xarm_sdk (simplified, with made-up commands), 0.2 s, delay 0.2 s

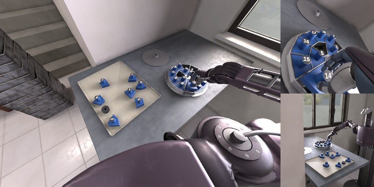R 327 -427 93, 0 0 -100, 94 -35 0, 19, tips 13 23 105, 20 55 105, 6 55 105, -8 35 50, -18 34 46. Base. Head -20 57. Camera 115 -27 512, 51 -18 -84, -34 -94 0
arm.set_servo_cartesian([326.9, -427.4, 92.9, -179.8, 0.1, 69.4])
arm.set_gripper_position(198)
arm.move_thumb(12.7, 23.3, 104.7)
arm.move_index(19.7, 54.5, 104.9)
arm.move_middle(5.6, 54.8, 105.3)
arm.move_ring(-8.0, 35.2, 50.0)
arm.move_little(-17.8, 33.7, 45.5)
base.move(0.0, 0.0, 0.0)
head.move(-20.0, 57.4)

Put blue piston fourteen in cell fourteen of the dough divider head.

arm.set_servo_cartesian([329.0, -427.6, 91.0, -179.8, 0.1, 69.4])
arm.set_gripper_position(39)
arm.move_thumb(12.8, 29.2, 103.5)
arm.move_index(20.0, 51.8, 104.9)
arm.move_middle(5.5, 51.1, 104.1)
arm.move_ring(-8.1, 35.3, 49.8)
arm.move_little(-17.2, 33.6, 46.4)
base.move(0.0, 0.1, 0.0)
